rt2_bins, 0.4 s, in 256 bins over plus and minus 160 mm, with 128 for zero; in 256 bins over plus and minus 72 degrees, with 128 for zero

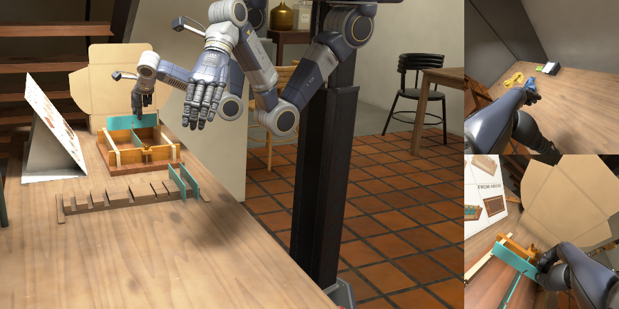R 360 -466 890, -1 -4 -100, -25 -97 4, 0, tips 15 42 124, 24 54 125, 6 54 125, -10 41 58, -21 38 54. L 552 197 1071, 9 -12 -99, -74 -67 2, 96, tips 15 12 123, 21 -106 124, 4 -106 125, -13 -107 122, -28 -104 102. Base. Camera 1083 1003 1328, -58 -74 -34, -79 61 3

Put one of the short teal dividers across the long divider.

0 127 128 125 127 129 128 255 128 128 128 128 128 128 128 128 128 128 128 128 128 128 128 128 128 128 128 128 128 0 128 128 128 128 128 128 128 128 128 128 128 128 128 128 128 128 128 128
